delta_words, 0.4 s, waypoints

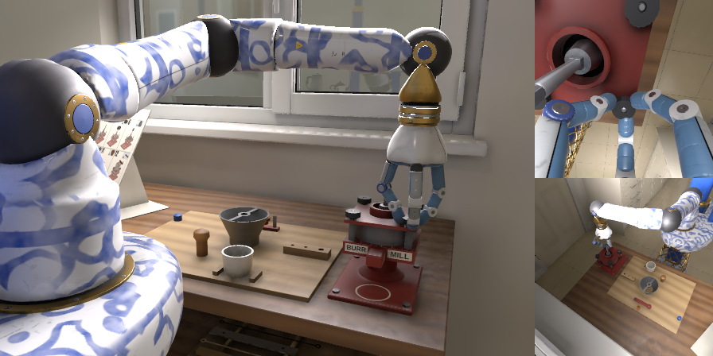R 228 221 668, 0 100 0, 70 0 -71, 18, tips 0 -17 145, 16 7 145, -12 10 145. Camera 352, 0 23 97, 100 0 0

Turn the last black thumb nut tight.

R away 1 cw 20 close 15t500518490i473490483m520480483
